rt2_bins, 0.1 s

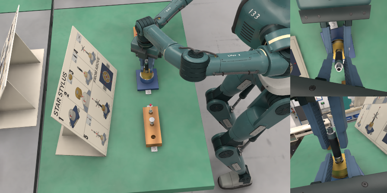R 491 3 70, 17 97 -15, 98 -17 0, 26. L 492 8 107, 1 0 -100, -89 46 0, 24. Base. Camera 536 1061 1310, -2 -59 -80, -100 6 -2

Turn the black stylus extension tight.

0 128 128 128 128 128 128 195 127 128 128 128 129 170 199 128 128 128
